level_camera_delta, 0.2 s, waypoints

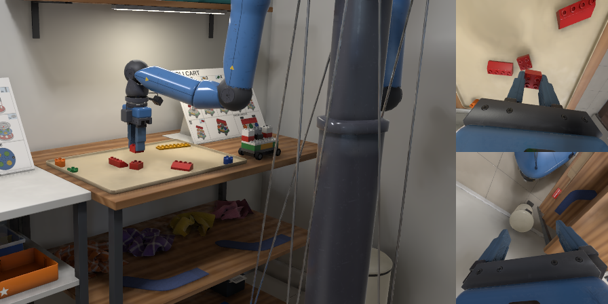R 457 372 1887, 0 100 0, -100 0 -1, 94. L -263 403 1621, 0 100 0, 65 0 -76, 30. Base. Camera 487, 1 25 97, 100 -4 0

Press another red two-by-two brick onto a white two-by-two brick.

R500500500 L545484531500521500470 B500500500
